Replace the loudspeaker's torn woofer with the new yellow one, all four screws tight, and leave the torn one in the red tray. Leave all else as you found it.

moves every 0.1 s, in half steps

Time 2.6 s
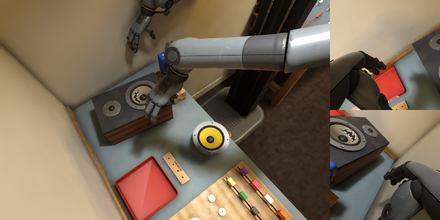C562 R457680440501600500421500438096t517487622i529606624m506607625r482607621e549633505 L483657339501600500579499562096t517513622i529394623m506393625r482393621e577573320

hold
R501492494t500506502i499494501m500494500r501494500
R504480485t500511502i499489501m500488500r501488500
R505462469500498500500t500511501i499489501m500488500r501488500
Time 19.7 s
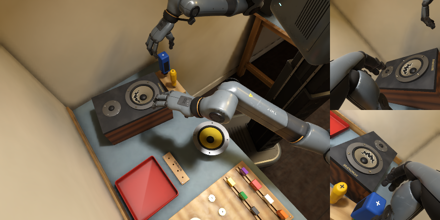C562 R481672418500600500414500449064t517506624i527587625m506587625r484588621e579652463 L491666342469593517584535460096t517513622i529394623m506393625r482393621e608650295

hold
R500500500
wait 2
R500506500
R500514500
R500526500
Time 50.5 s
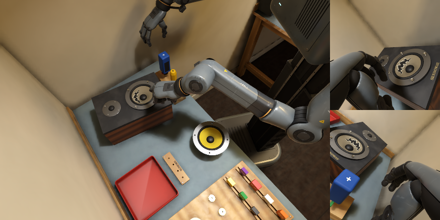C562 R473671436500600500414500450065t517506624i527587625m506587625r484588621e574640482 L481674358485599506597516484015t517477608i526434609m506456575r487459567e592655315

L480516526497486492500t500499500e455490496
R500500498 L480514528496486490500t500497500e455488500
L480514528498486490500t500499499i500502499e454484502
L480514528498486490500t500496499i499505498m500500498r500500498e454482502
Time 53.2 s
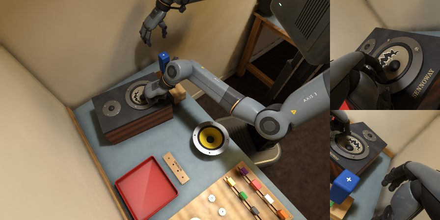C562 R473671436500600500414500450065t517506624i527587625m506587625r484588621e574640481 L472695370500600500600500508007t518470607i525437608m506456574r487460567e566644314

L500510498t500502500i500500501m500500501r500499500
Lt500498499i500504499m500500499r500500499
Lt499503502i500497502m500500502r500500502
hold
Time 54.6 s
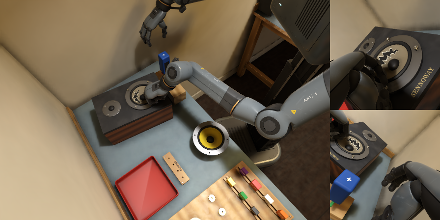C562 R473671436500600500414500450065t517506624i527587625m506587625r484588621e574640481 L472696370500600500600500507000t517466607i525442608m506456572r487459565e566644314

Lt501499500i500502500m500500497r500500497
Lm500500497
Lr500499498
L500502500t500499500
L500500500
L500498500
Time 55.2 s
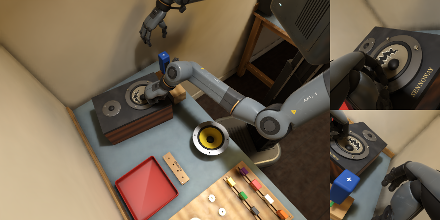C562 R473671436500600500414500450065t517506624i527587625m506587625r484588621e574640481 L472696370500600500600500508000t517465607i525443608m506456569r487458562e566644314

L500494500t500498500i500501500
L500490500
L500490500
L500494500i500501500
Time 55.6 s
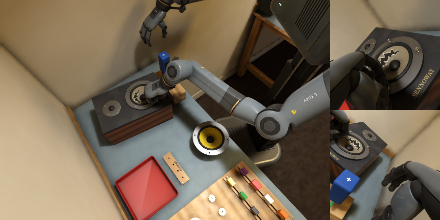C562 R473671436500600500414500450065t517506624i527587625m506587625r484588621e574640481 L472694370500600500600500508000t517464607i525444608m506456569r487458562e566644314

L500496500t500499500i500501500
hold
Li500501500
Lt500499500i500501500
Lt500503501i501495501m500500506r500501505
Lt500507501i501492501
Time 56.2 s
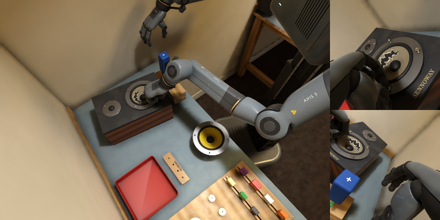C562 R473671436500600500414500450065t517506624i527587625m506587625r484588621e574640481 L472694370500600500600500508000t517463607i525445608m506456570r487459562e566644314

hold
hold
hold
hold
hold
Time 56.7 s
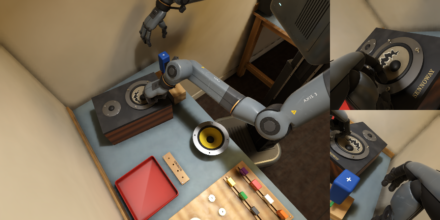C562 R473671436500600500414500450065t517506624i527587625m506587625r484588621e574640481 L472694370500600500600500508007t517470608i525437609m506456575r487459566e566644314

L500502500500508500500
L498502500500518500500
L498502500500526500500
L498504500500532500500
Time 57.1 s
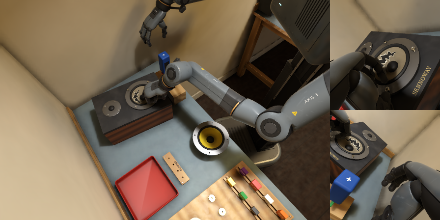C562 R473671436500600500414500450065t517506624i527587625m506587625r484588621e574640481 L472695370500600500600500495007t517470608i525437609m506456575r487459567e566643311

L498506500500532500500
L498506500500526500500
L500508500502514500500
L500508500
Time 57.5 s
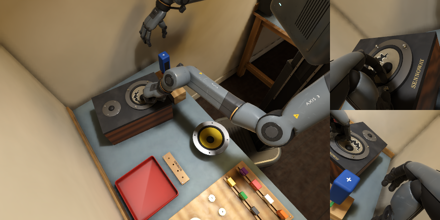C562 R473671436500600500414500450065t517506624i527587625m506587625r484588621e574640481 L471696371500600500597500477007t517470608i525438609m506456575r487459567e565641308

L500506500500502500500
L502504500
hold
Lt500496500i500502501
Lt500494500i500504501
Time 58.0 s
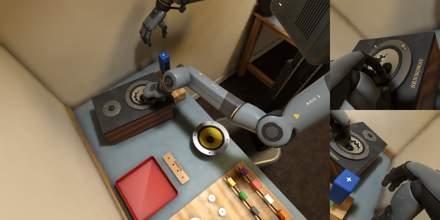C562 R473671436500600500414500450065t517506624i527587625m506587625r484588621e574640481 L471696371500600500597500476006t517470608i525438608m506456575r487459567e565641307

Lt500497500
Lt500499499i500500501
Lt501497498i500502499m500500499r500500499
Lt501495497i500503498m500500497r500500497
hold
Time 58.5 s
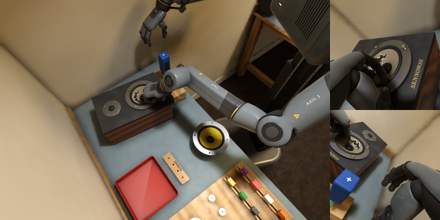C562 R473671436500600500414500450065t517506624i527587625m506587625r484588621e574640481 L471696371500600500597500476005t517469608i525439608m506456573r487459565e565641307

Lm500500497r500500497
Li500504499m500500497r500500497
Lm500500497
Lm500500497r500500497
hold
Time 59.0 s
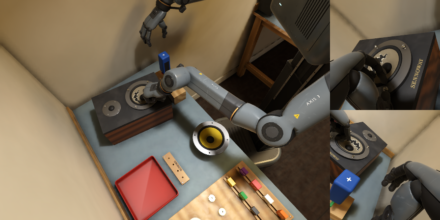C562 R473671436500600500414500450065t517506624i527587625m506587625r484588621e574640481 L471696371500600500597500476005t517469608i525439608m506456569r487459561e565641307

L502502500m500500497r500499498
L504500499t501496498m500500497
Lr500499499
L504500499
hold
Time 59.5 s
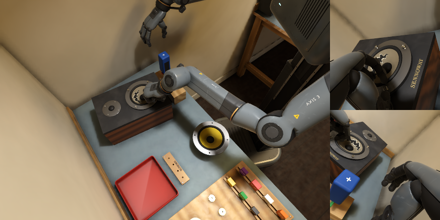C562 R473671436500600500414500450065t517506624i527587625m506587625r484588621e574640481 L471696371500600500597500476005t517469608i525438609m506456566r487458559e565641307

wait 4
L504498499
L504496499
L502494500t500500501i500499500m500499507r500501506
L500494500t499501501
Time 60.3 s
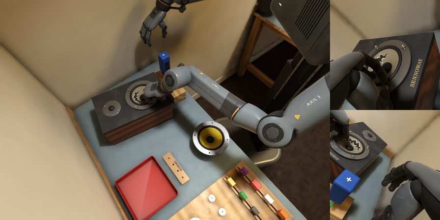C562 R473671436500600500414500450065t517506624i527587625m506587625r484588621e574640481 L472695371500600500597500476000t518466606i525442608m506456566r487458559e565641307

L500498500i500498501m500500506
L500502500i500499501m500501504r500500504
L502504500m500501503
L502504500
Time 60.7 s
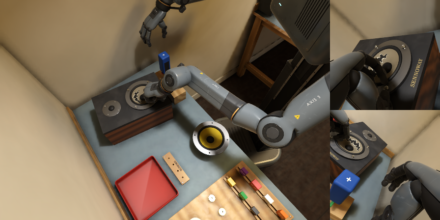C562 R473671436500600500414500450065t517506624i527587625m506587625r484588621e574640481 L472695371500600500597500476002t517467608i525440609m506456574r487459566e565641307

L500504500
hold
hold
Lt501497500i500503500
Lt500495500i499505500
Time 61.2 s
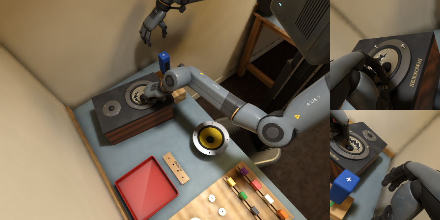C562 R473671436500600500414500450065t517506624i527587625m506587625r484588621e574640481 L472696371500600500597500476001t517466608i525441609m506456575r487459567e565642307

hold
Lt500501500
Lt501498498i500502498m500500499r500500499
Lm500500497r500500497
hold
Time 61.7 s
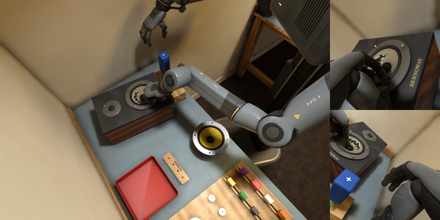C562 R473671436500600500414500450065t517506624i527587625m506587625r484588621e574640482 L472696371500600500597500476000t517466608i525443609m506456574r487459566e565642307

Lm500500497r500500497
Lm500500497r500500497
Lm500500497
hold
L500500500500498500500
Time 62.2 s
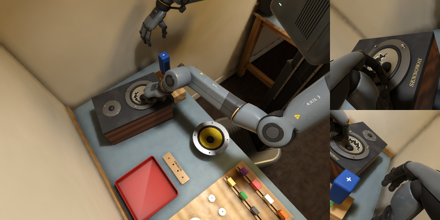C562 R473671436500600500414500450065t517506624i527587625m506587625r484588621e574640481 L472696371500600500597500476000t517466608i525443608m506456570r487459562e565642307

L500498500500490500500
L502498500500482500500e501504508
L502498500500474500500i500501500
L502498500500468500500
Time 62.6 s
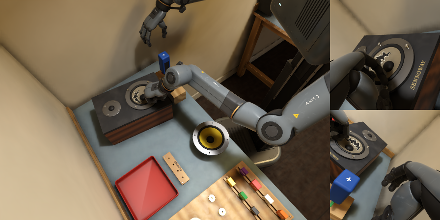C562 R473671436500600500414500450065t517506624i527587625m506587625r484588621e574641482 L472696371500600500599500489000t517465607i525443608m506456569r487459562e566643309

L504496499500472500500i500502500
L502492500500480502500i500502499
L502490500500486500500t500499500
L502492500500490500500i500502499
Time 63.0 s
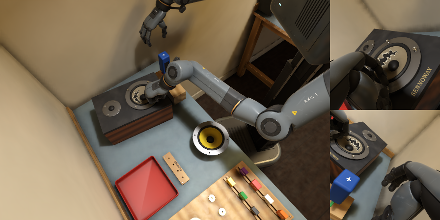C562 R473671436500600500414500450065t517506624i527587625m506587625r484588621e574640482 L472694370500600500600500506000t518464606i525443609m506456569r487459562e566644313

hold
L502498500t500499500i500502499r500500499
Lt500499500m500500499
Lt500497501i500504501m500500506r500501505
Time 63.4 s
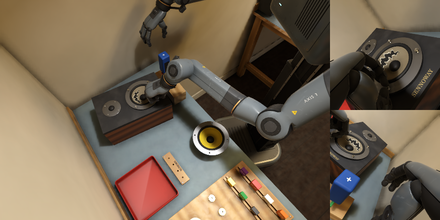C562 R473671436500600500414500450065t517506624i527587625m506587625r484588621e574640481 L472694370500600500600500508000t518463607i525446607m506456569r487459561e567644313

Lt499504501i500495501m500500506
Lt500506501i501493501r500500505
hold
Lt500503500
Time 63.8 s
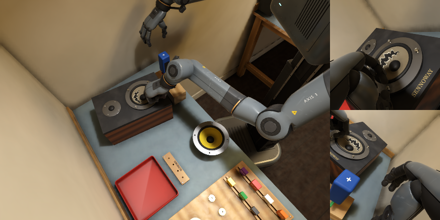C562 R473671436500600500414500450065t517506624i527587625m506587625r484588621e574640482 L472694370500600500600500508003t518467608i525440609m506456575r487460567e567644313

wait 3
L500502500
L500504500
L498506500
L498508500
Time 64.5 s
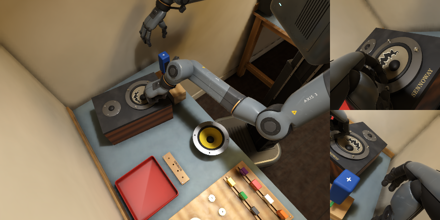C562 R473671436500600500414500450065t517506624i527587625m506587625r484588621e574640482 L472695370500600500600500508003t517468608i525439609m506456575r487460567e567644314

L500506500
L500504500
L500504500
hold
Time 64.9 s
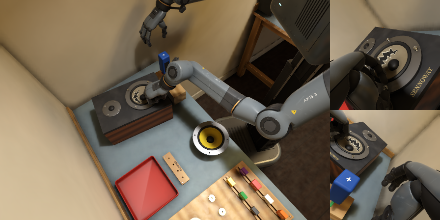C562 R473671436500600500414500450065t517506624i527587625m506587625r484588621e574641482 L472696371500600500600500508003t517468608i525439609m506456575r487460567e567644314

hold
Lt500496500i500503500
Lt500494500i500505500
Lt500499500
Li499505500
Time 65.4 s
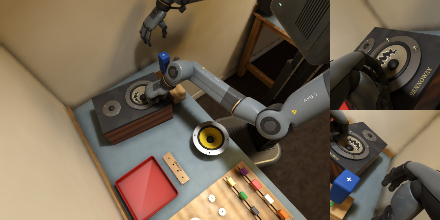C562 R473671436500600500414500450065t517506624i527587625m506587625r484588621e574640482 L472696371500600500600500507000t517466608i525443609m506456575r487460567e567644314

L498500498t501498498i500501499
Lt501495497i500503497m500500498r500500498
Lt502490496i500505496m500500497r500500497
Lt502489495i500507496
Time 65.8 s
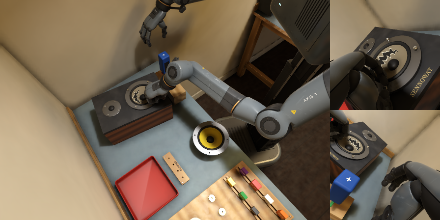C562 R473671436500600500414500450065t517506624i527587625m506587625r484588621e574641482 L472696371500600500600500508000t518464607i525444608m506456573r487460565e567644314

Lt501493497m500500497r500500497
Lt501497499i500504498m500500497r500500497
L500500500500498500500t500499500i500502499m500500497
L500500500500490500500m500500497r500500497
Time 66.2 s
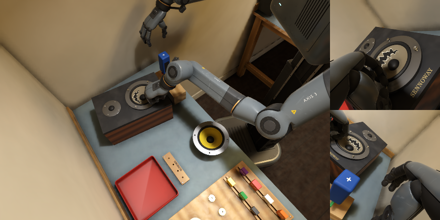C562 R473671436500600500414500450065t517506624i527587625m506587625r484588621e574640482 L472696371500600500600500509000t517463607i525444608m506456569r487460562e567644314

L502500500500480500500m500500497
L502500500500470500500i500503499m500500497r500499498
L502500500500464500500
L502500500498462500500r500499499
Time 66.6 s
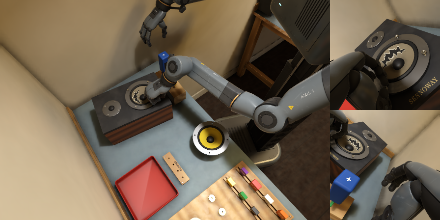C562 R473671436500600500414500450065t517506624i527587625m506587625r484588621e574640482 L472695371500600501595500532000t517463607i525444608m506456566r487459559e567645320

L504500499498462500500
L504500499500464500500
L504498499500468500500t501498500m500500501r500500501e489494528
L504496499500476500500
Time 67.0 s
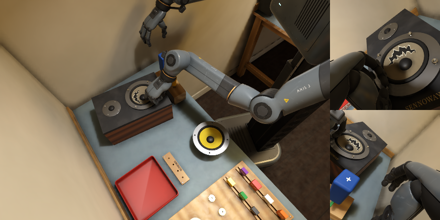C562 R473671436500600500414500450065t517506624i527587625m506587625r484588621e574640482 L472695371500600500584500555000t517463607i525444609m506456567r487458559e565645327

L504496499500484500500i500504498m500500502r500500502
L502496500500492500500
L502496500m500500502
L502496500500500500500
Lr500501501
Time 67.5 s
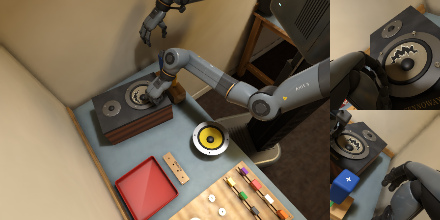C562 R473671436500600500414500450065t517506624i527587625m506587625r484588621e574640482 L472695371500600500580500560000t517462607i525444609m506456569r487458561e564644329

L502496500500500500500i500505497
L502496500500492500500
L502494500500482502500e487492508
L504494501500476502500e481486505
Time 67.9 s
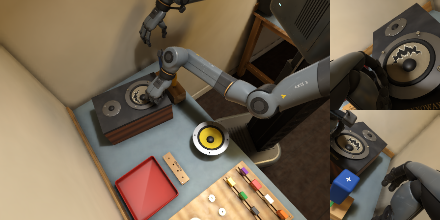C562 R473671436500600500414500450065t517506624i527587625m506587625r484588621e574640481 L473695371500600500574500567000t517462607i525444610m506456569r487459562e563643331

L504494501500474500500e477484508
L502492502500474500500e477482508
L502492502500478500500e479484506
Le488490502
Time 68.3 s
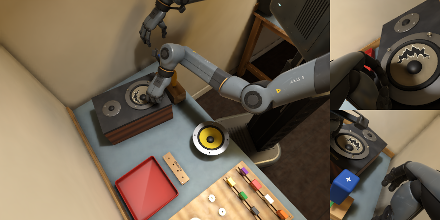C562 R473671436500600500414500450065t517506624i527587625m506587625r484588621e574641481 L473695371501600500561499579000t518462607i525444610m506456569r487459562e558640332

L502492500i500505496
L502492500500500502500
hold
Lt501500500
hold
L502494500
L502496500500504500500e494496489
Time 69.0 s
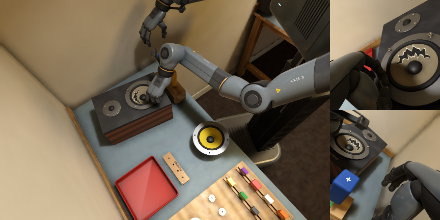C562 R473671436500600500414500450065t517506624i527587625m506587625r484588621e574641482 L473695371500600500561499579000t518463607i525444610m506456569r487459562e558639333

L502498500500506500500t499500500e491494483
L502500500i500504497e493496485
L502500500500502500500t500499500i500501499e497498492
Lt501500500i500499500
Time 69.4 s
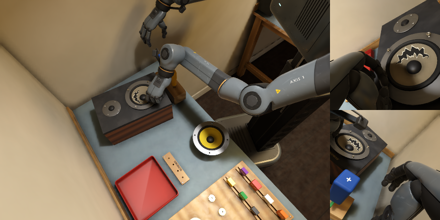C562 R473671436500600500414500450065t517506624i527587625m506587625r484588621e574641481 L473695371500600500563499577000t517463607i525444610m506456569r487459562e557638330

Lt501501500i500498500
Lt500503500i500498500
Lt500504500i500497500
Lt500506500i501493500m500500501r500500501
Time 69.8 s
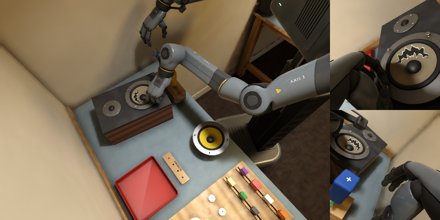C562 R473671436500600500414500450065t517506624i527587625m506587625r484588621e574641482 L473695371501600500564499577000t518464607i525442610m506456569r487459562e557638330

Lt500506500i501493499m500500503r500500503
Lm500500504r500500504
Lt499503501i500499500m500500504
L500498500500502500500m500500503r500500502
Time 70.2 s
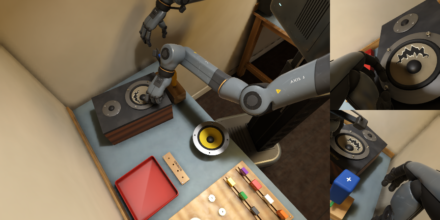C562 R473671436500600500414500450065t517506624i527587625m506587625r484588621e574641482 L473695371501600500564499577009t518471607i526435609m506456573r487459565e557638330

L500490500500506500500i500501500
L502480498500512502500t500502500i500499500r500500501
L503472493499520504500
L508470486499528504500i500499500
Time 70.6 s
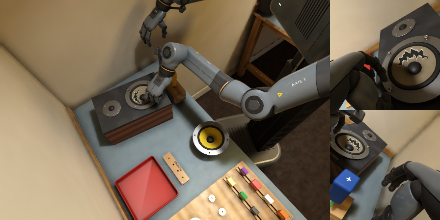C562 R473671436500600500414500450065t517506624i527587625m506587625r484588621e574641482 L473691370499600500570501571010t517472608i526435609m506456574r487459566e558639325

L513470480499534508500
L520474472500534510500
L521474470498534511500e529502420
L519474470498536511500e527494422
